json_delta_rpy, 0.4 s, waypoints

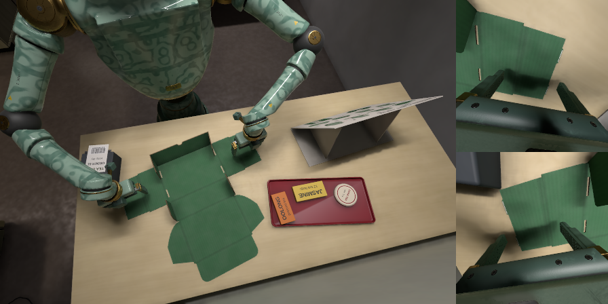R 466 -282 42, -1 5 -100, -9 99 5, 109. L 423 206 42, 1 -5 -100, -8 100 -5, 109. Base. Camera 724 -5 853, -35 15 -92, 35 94 2

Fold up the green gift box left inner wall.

{"right": {"position": {"x": -1.2, "y": 2.6, "z": -28.0}, "rotation": {"roll": -5.7, "pitch": -0.8, "yaw": 0.1}}, "left": {"position": {"x": -4.6, "y": -6.8, "z": -28.0}, "rotation": {"roll": 0.6, "pitch": 0.3, "yaw": -4.7}}, "base": {"forward": -0.1, "left": 0.2, "turn_left": 0.1}}
